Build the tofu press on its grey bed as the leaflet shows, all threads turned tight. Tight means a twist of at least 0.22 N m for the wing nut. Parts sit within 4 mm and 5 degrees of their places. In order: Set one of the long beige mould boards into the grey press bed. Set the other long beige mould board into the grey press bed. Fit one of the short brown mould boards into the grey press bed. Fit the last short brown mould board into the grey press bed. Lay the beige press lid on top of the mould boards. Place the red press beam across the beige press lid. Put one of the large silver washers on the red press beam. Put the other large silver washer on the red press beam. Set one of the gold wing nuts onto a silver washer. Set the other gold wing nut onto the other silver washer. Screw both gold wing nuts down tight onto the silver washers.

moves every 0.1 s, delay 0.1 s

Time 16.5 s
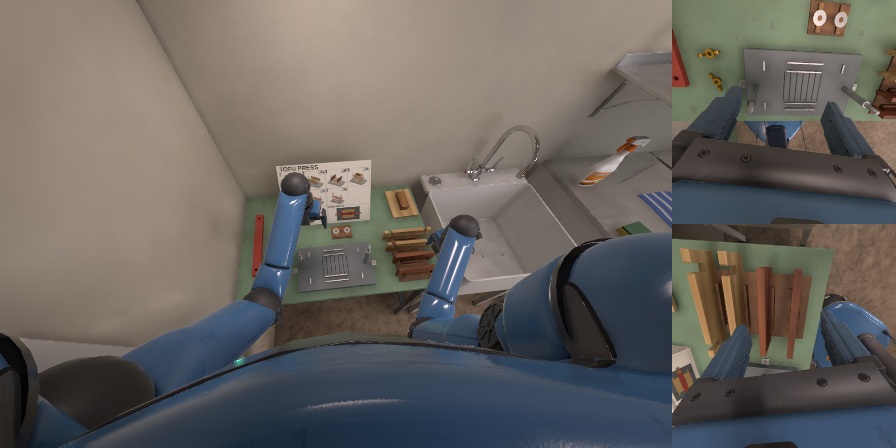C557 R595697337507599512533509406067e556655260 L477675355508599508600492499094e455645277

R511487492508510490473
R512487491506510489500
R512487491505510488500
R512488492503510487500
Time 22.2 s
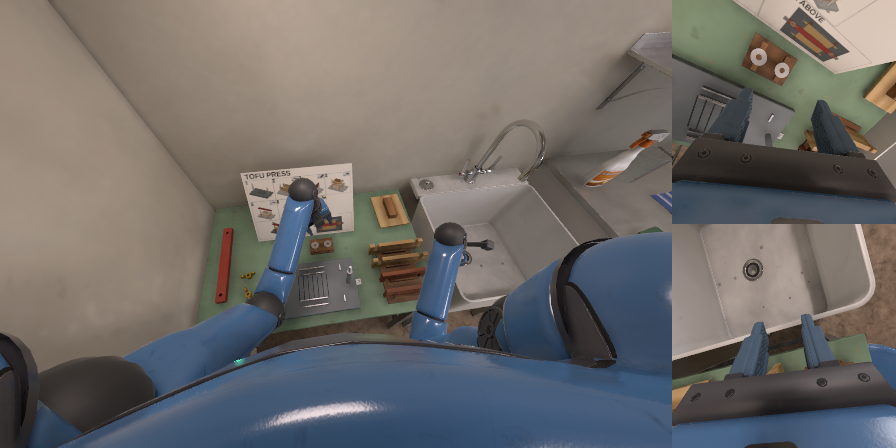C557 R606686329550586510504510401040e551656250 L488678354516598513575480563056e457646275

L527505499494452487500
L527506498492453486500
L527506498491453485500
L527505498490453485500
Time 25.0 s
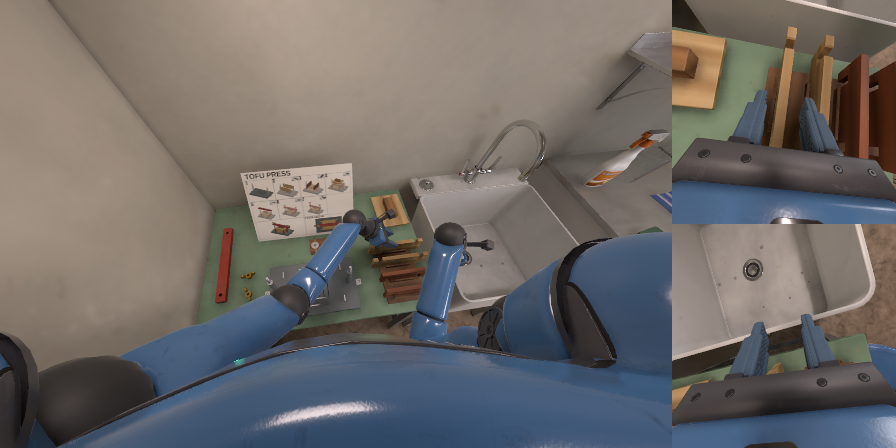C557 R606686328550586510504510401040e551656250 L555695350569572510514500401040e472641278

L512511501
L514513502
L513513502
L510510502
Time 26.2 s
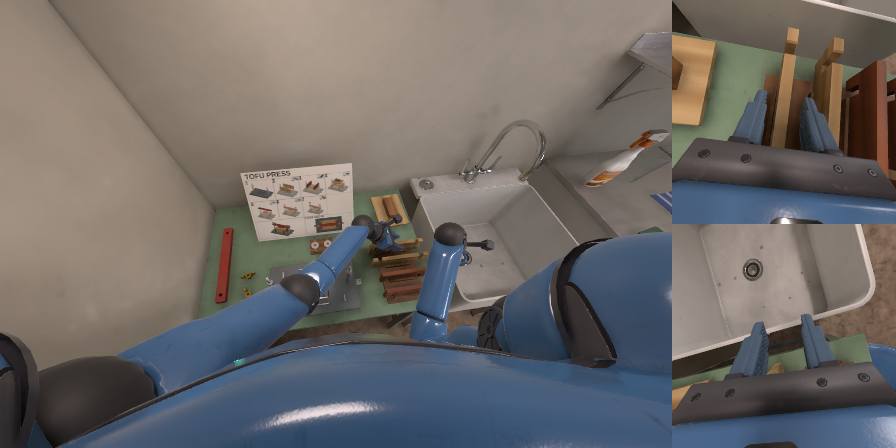C557 R606686328550586510504510401040e551656250 L561702351569572510514500401026e477635283

hold
hold
hold
L500499500
L500496500
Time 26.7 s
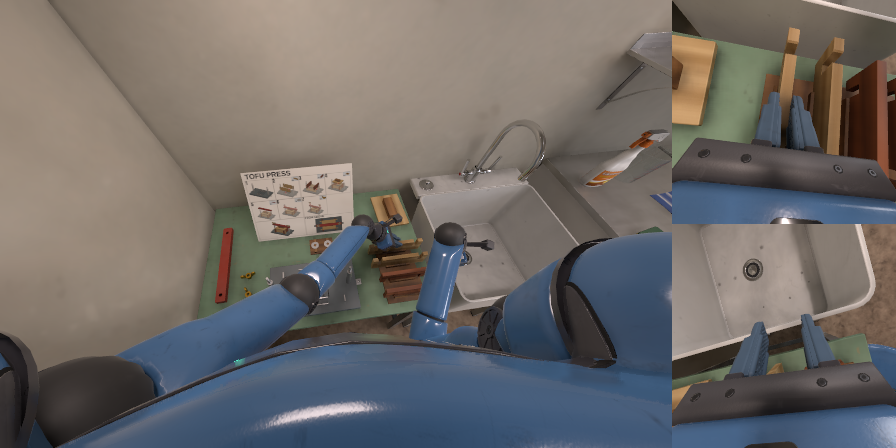C557 R606686328550586510504510401040e551656250 L561702351569572510514500401013e478635283

L500492500
L500487499
L498482499
L490483497
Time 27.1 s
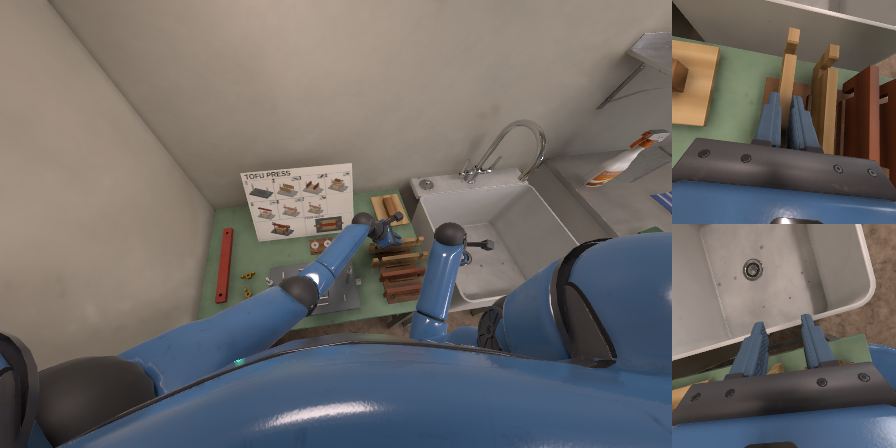C557 R606686328550586510504510401040e551656249 L561696351569572510514500401013e476637281

L478486495500499500500
L465490490
L455492488
L450494486
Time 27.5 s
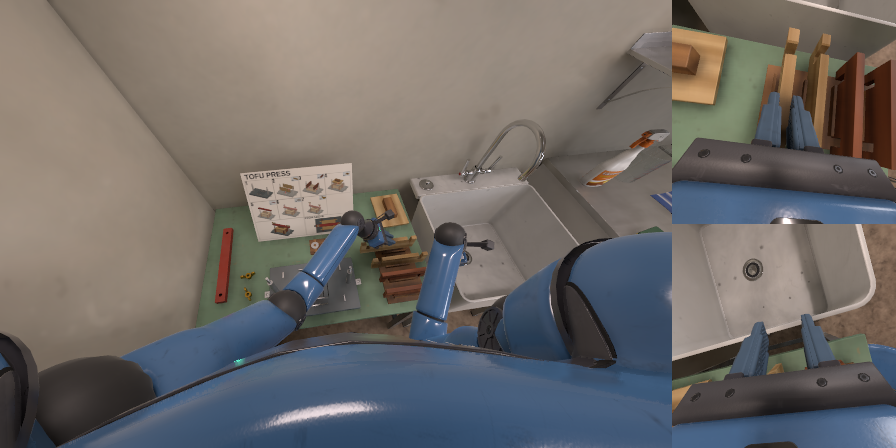C557 R606686328550586510504510401040e551656249 L547692347568572511516500401013e466645272

L449495486
L449497485500499500500
L449498485
L449499485
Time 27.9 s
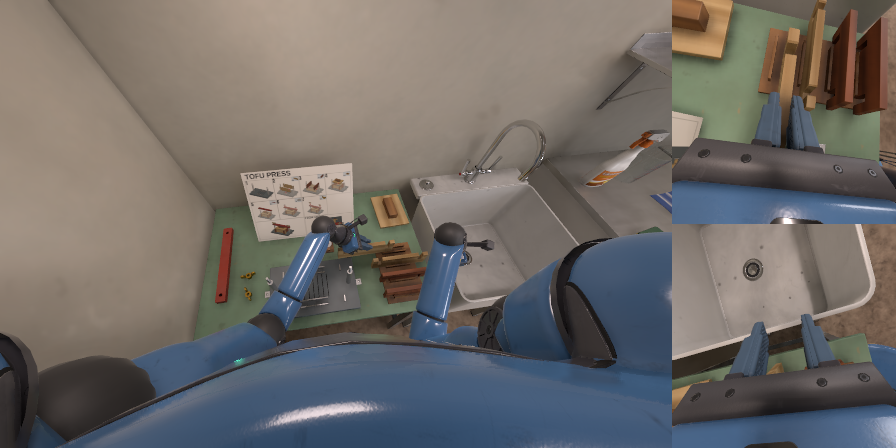C557 R606686328550586510504510401040e551656250 L524690341568572512517501401013e454652260

L450499485
L449500484
L449501484500501500500
L450501484
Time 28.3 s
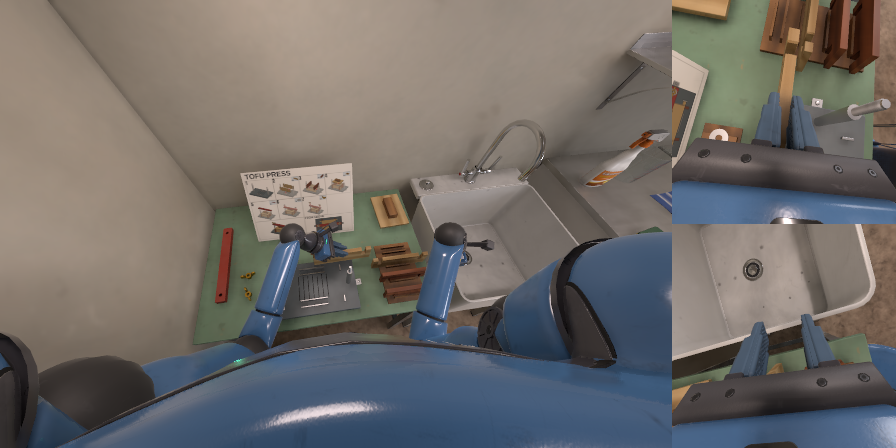C557 R606686328550586510504510401040e551656250 L502690334568572512516501401013e447655248

L450502485
L453505486500501500500
L459507487
L473508491
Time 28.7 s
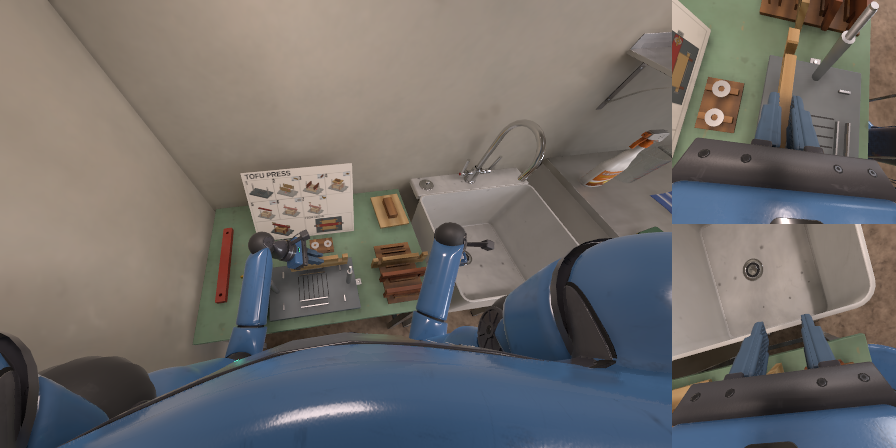C557 R606686328550586510504510401040e551656250 L482691327569572511516501401013e445655241

L487508496
L495506499
hold
hold
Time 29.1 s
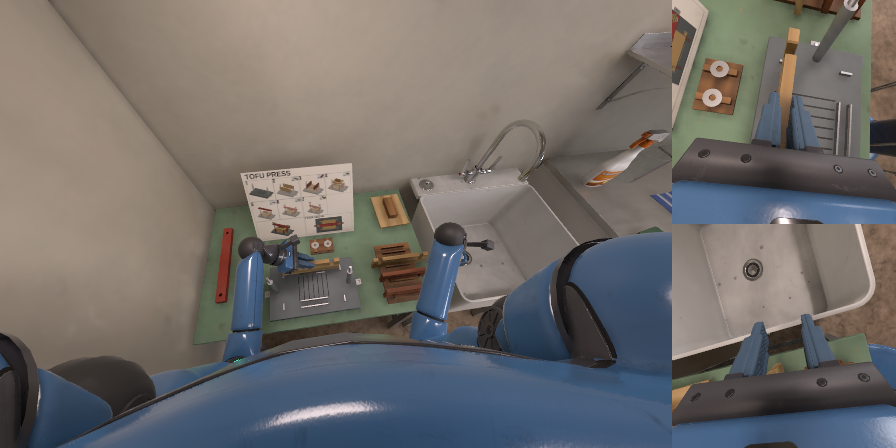C557 R606686328550586510504510401040e551656249 L478694326568572511515501401013e444656240

hold
L499502500499501501500
L499505501498501503500
L500506501499500503500
L501506500500500503500
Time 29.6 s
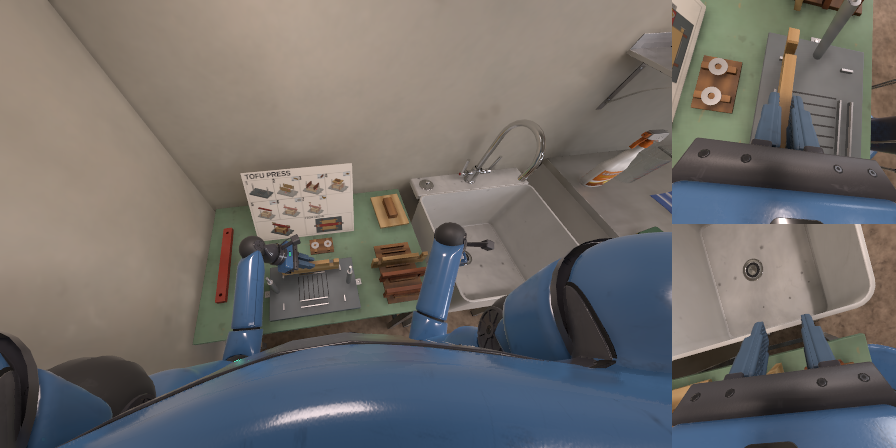C557 R606686328550586510504510401040e551656250 L478695326567574509514499401013e444655241

L504504500
L505501501500500500500
L502502500500500498500
L499504500500500496500
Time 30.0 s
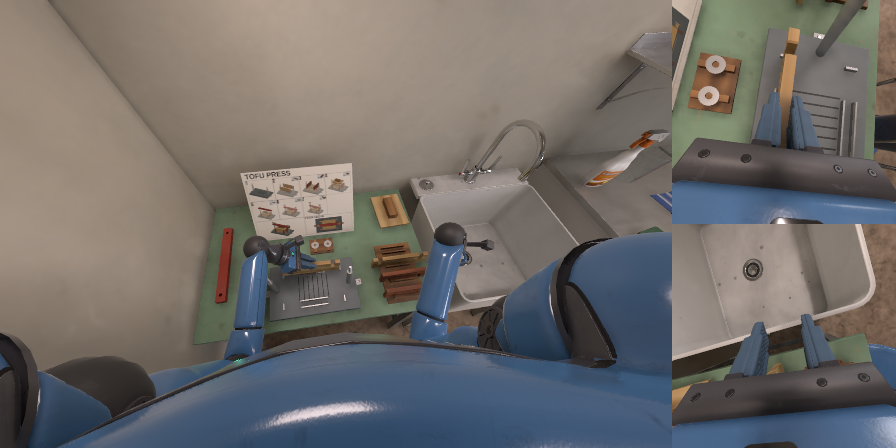C557 R606686328550586510504510401040e551656250 L479697327565575509514500401013e444655241

L498505499501500496500
L498503499501500498500
L498501500500500499500
L499500500
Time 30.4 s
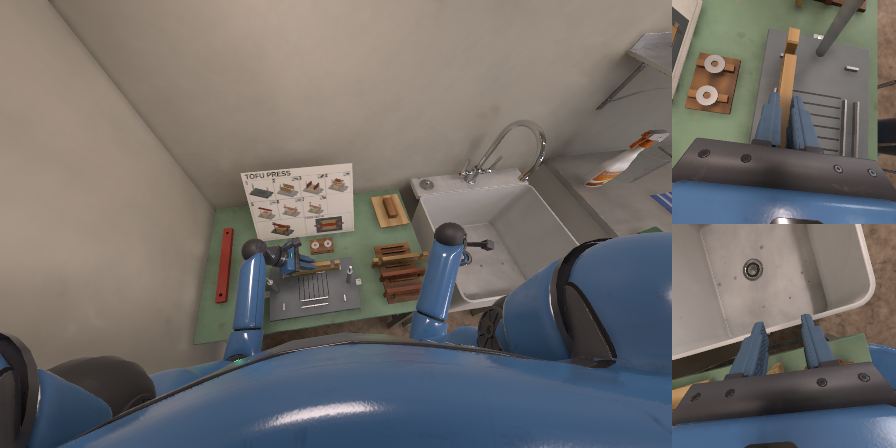C557 R606686328550586510504510401040e551656250 L478699326569572510514500401013e444655241

hold
hold
L500501500500500500519
hold
hold
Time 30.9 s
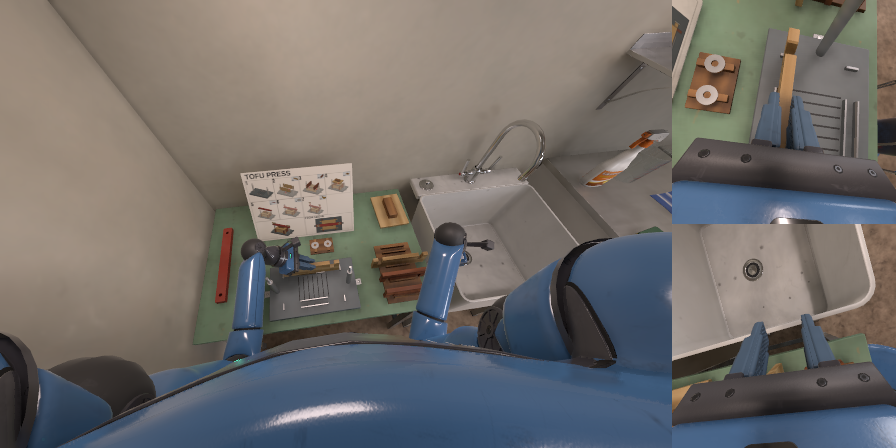C557 R606686329550586510504510401040e551656250 L478699326569572510514500401013e444655241

hold
hold
hold
L499498499
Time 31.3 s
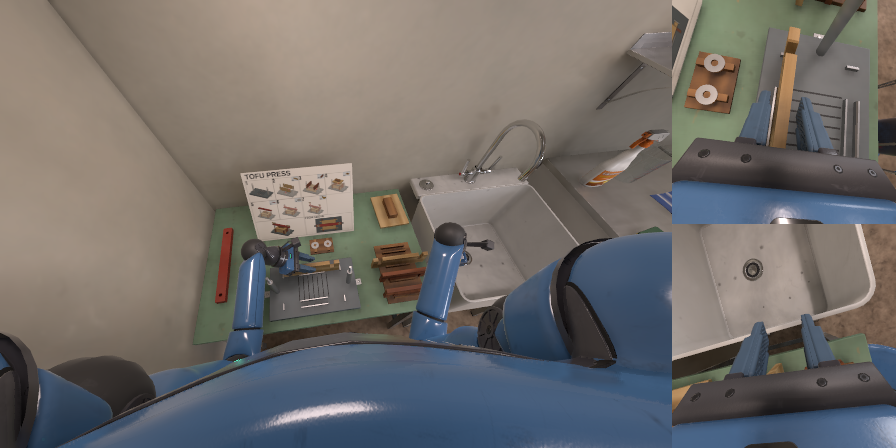C557 R606686328550586510504510401040e551656249 L478699326569572510514500401032e444655241

L496496499
L493492499
L490489499
L496486500
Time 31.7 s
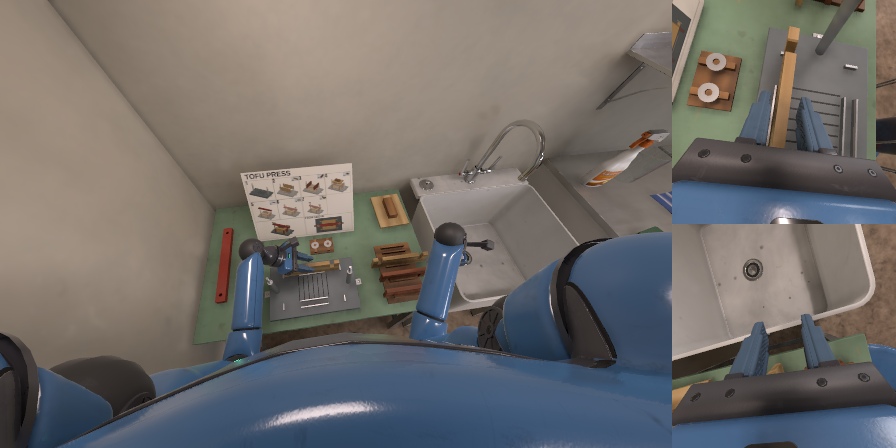C557 R606686328550586510504510401040e551656250 L475696326569572510514500401032e444655241

L511484501500500501500
L528483504500500502508
L540483506499499502500
L546485507499499502500
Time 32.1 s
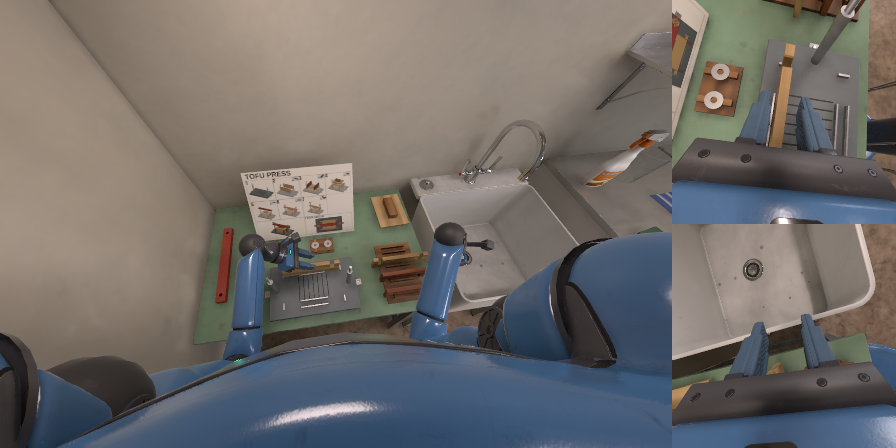C557 R606685329551586510504510401040e551656250 L486689328567574510515499401032e445655243

L548488507500500502500
L549491508500500502500
L550495508
L550498507500500501500
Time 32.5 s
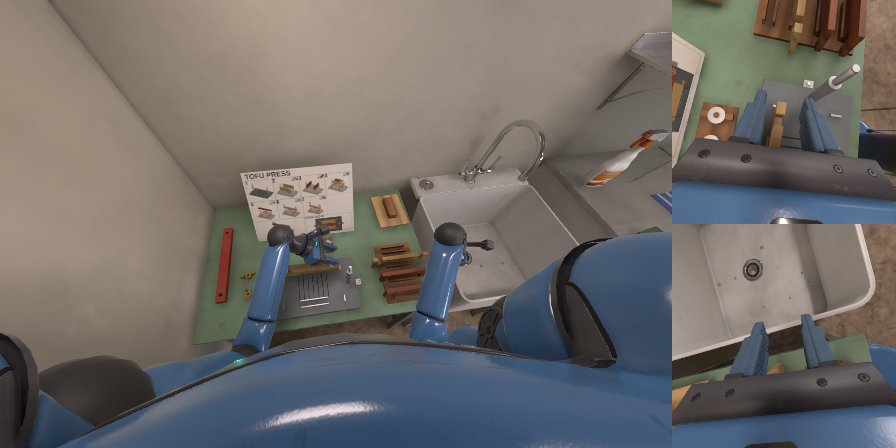C557 R606686328550586510504510401040e551656250 L505685331565576510515500401040e449654250

L550501506
L550503506500500501500
L550505506
L550506505
